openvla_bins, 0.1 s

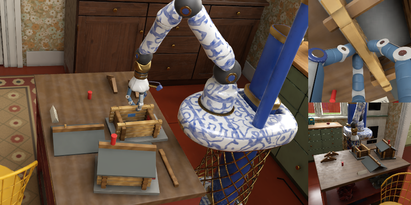R -82 13 1678, -16 84 52, -63 32 -71, 16, tips 0 -16 145, 20 10 147, -9 2 145. Base. Camera 1077, 17 -80 -57

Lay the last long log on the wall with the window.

128 128 128 128 128 128 1 128 128 128 128 128 128 128 128 128 128 128 128
